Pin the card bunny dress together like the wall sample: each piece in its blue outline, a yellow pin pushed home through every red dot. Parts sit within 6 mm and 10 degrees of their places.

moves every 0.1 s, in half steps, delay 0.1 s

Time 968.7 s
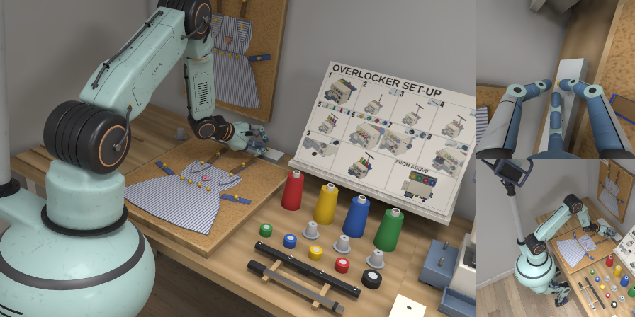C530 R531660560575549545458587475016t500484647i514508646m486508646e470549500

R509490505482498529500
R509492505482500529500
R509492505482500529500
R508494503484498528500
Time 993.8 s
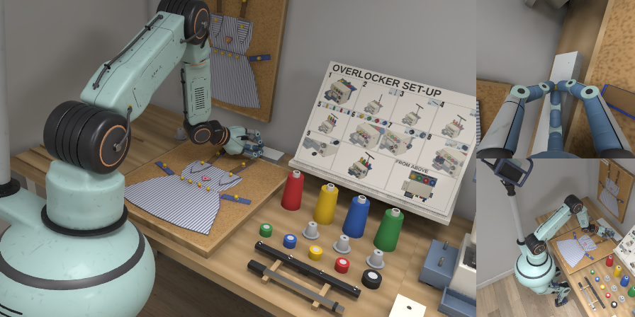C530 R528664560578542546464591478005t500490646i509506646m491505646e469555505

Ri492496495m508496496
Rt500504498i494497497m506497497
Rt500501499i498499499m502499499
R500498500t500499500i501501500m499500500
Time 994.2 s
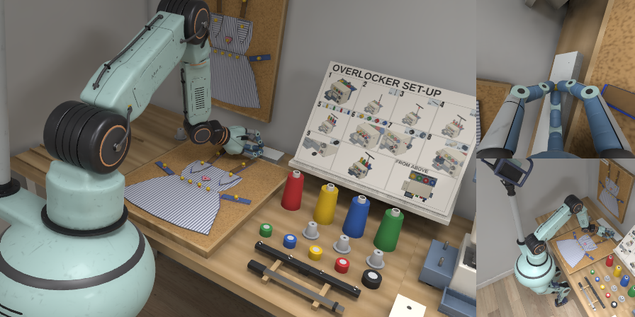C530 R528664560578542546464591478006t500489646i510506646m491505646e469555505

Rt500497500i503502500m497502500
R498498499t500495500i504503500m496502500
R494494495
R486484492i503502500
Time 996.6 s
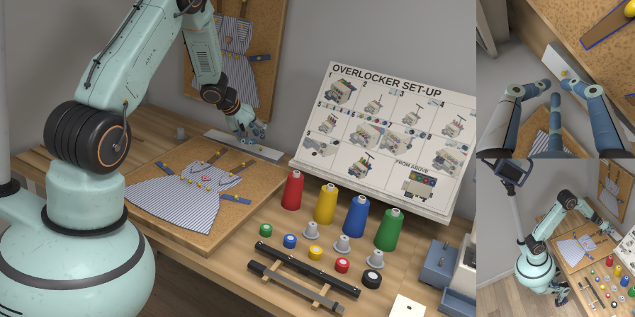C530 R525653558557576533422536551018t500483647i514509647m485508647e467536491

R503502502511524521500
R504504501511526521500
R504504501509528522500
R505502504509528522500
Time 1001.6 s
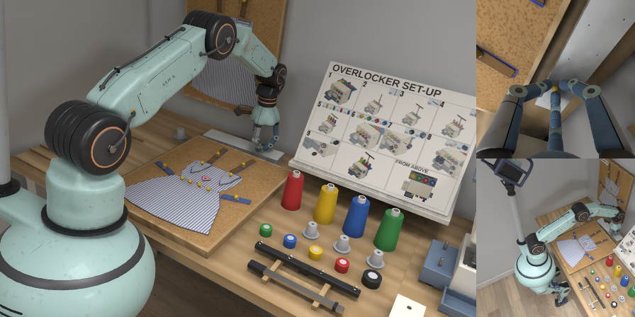C530 R530663562500600499552500585009t500488647i511507647m489506647e485561499

Rt500501499i495497499m501500499
Rt500503499i498499499m503499499
Rt500506497i494497496m507496496
Rt500508496i493495495m510494495
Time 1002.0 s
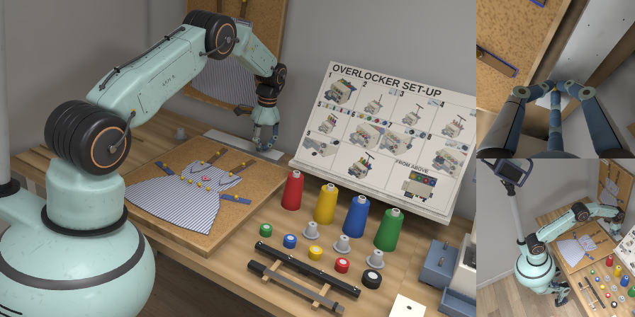C530 R530663562500600499552500585007t500489647i509505647m489506647e485561499

Rt500506497i494496496m508495496
Rt500506497
hold
hold
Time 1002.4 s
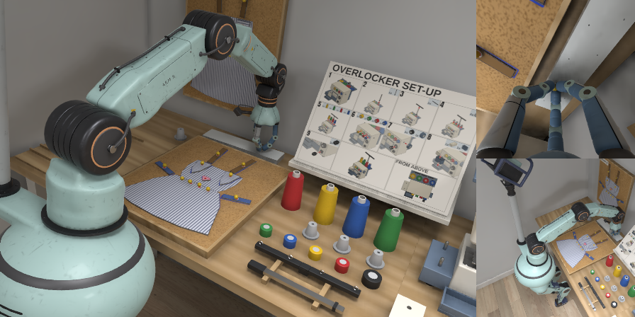C530 R530663562500600499552500585005t500489647i508505647m490506647e485561499

Ri494496496
R500500497i493496496m508494495
Rt500507497
hold
hold
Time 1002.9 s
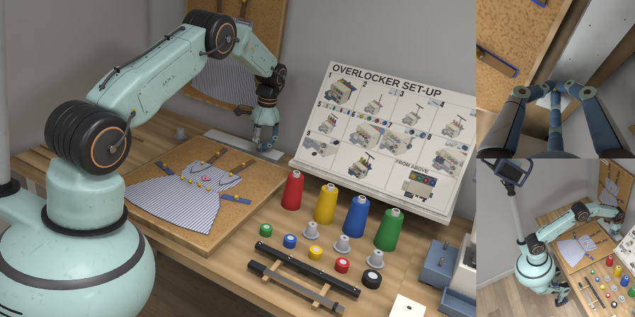C530 R530663561500600499552500585005t500489647i508505647m490506647e485561499

Rt500503498i497498498m504497498
Rt500500499i499500500m500500501
Rt500498500i502501500m498501500
Rt500496500i504502500m496502500
Rt500494500i506503500m495503499
Ri505503500m496502499
Rt500498500i503502500m498501500
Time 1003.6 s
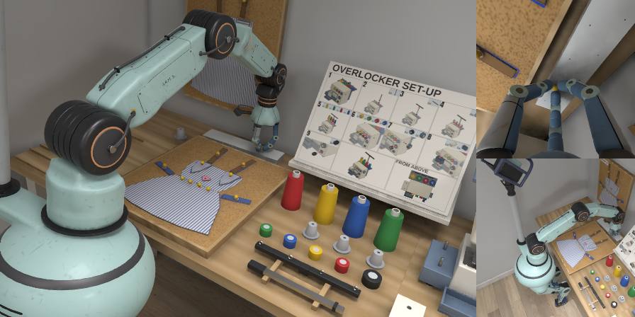C530 R530663561500600499552500585015t500484647i512507647m486508647e485561499

hold
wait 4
Rt500506499i496497500m505497499
hold
Rt500506500i496497500m505497500
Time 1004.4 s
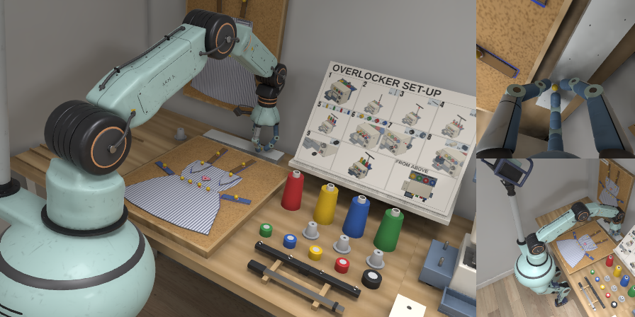C530 R530663561500600499552500585013t500486647i513507647m487507647e485561499

Rt500504500i495498500m504498500
Rt500504500i495498500m504498500
Rt500502499i497499498m503498498
Rt500504497i493496495m507496495
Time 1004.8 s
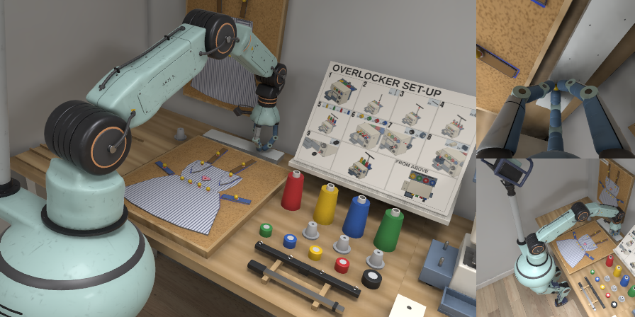C530 R530663561500600499552500585006t500490647i510506648m490506648e485561499

Rt500506496i492495494m509495494
hold
hold
Rm507496496
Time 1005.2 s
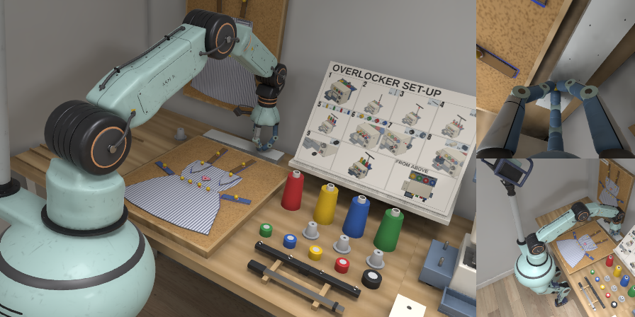C530 R530663561500600499552500585005t500490646i510505646m491505646e485561499

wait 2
Rt500503499i496498498m504498498
Rt500499500i499500500m501500500
Rt500498500i502501500m498501500
Rt500496500i504502500m496502500
Rt500496500
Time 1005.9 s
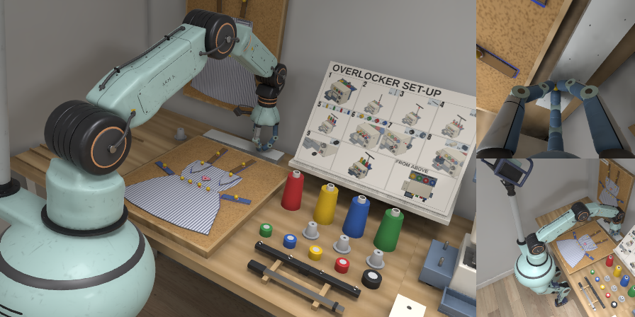C530 R530663561500600499552500585008t500488646i511505647m490506647e485561499

hold
Rt500498500i501501500
Ri501501500m499501500
Rt500499500
R500500503502500501500
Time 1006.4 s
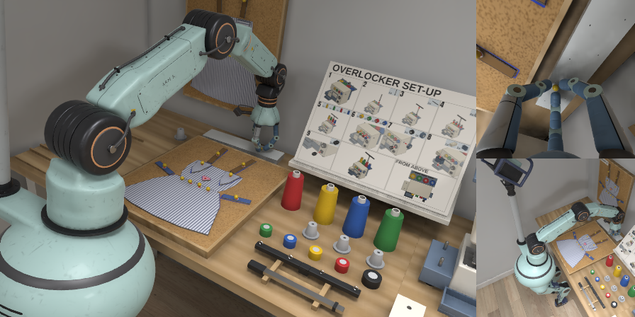C530 R530663561500600499552500585015t500484646i514507646m486508646e485561499

hold
hold
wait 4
R500502497
hold
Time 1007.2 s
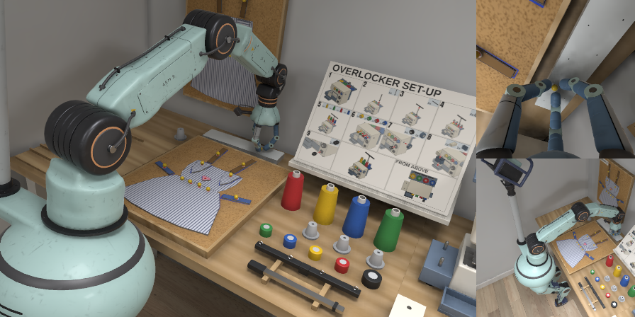C530 R530663561500600500552500585016t500484646i514508646m486508646e485561499

R500500500
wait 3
Rt500504500i496498500m504498500
hold
Rt500504500i496498500m504498500
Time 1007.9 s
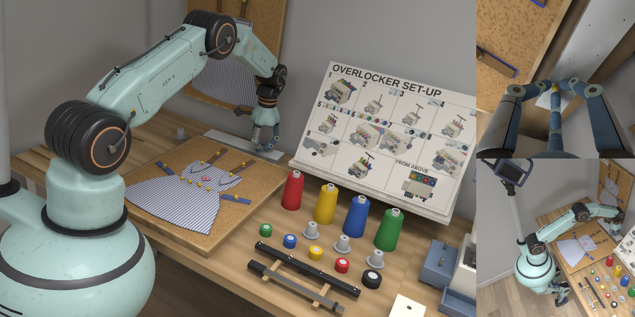C530 R530663561500600500552500585013t500486646i513507647m487508647e485561499

Rt500504500i495498500m504497500
Rt500504500m504497500
Rt500501500i498499499m501499499
Rt500503498i495497496m506497496
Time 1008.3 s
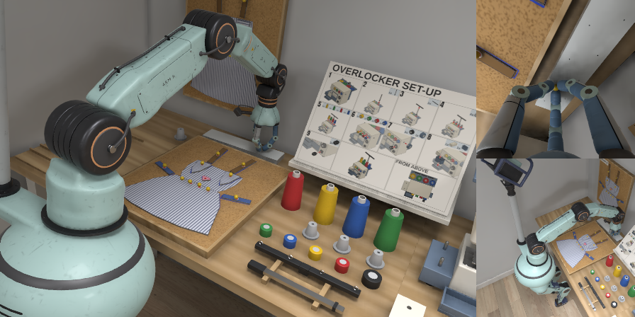C530 R530663561500600500552500585007t500489647i510506647m490506648e485561499

Rt500506496i491495494m509495494
Ri492495495
Ri493496496m508496496
hold
